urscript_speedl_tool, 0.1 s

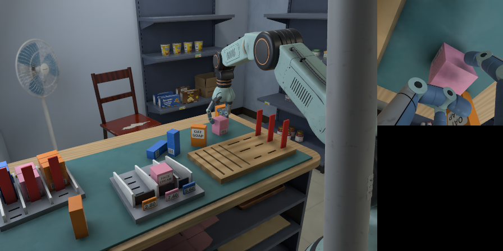R 135 444 1077, 0 100 1, -58 -1 81, 61, tips 0 28 103, 38 22 147, -37 22 147. Base. Camera 1378, -1 40 92, 100 3 0

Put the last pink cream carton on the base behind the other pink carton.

speedl(in_tool([0.000, 0.000, 0.000, 0.00, 0.00, 0.00]), a=5)
rq_move(155)
set_thumb([0.000, 0.000, 0.000])
set_index([-0.020, -0.011, 0.005])
set_middle([0.016, -0.011, 0.005])
set_base([0.000, 0.000, 0.00])
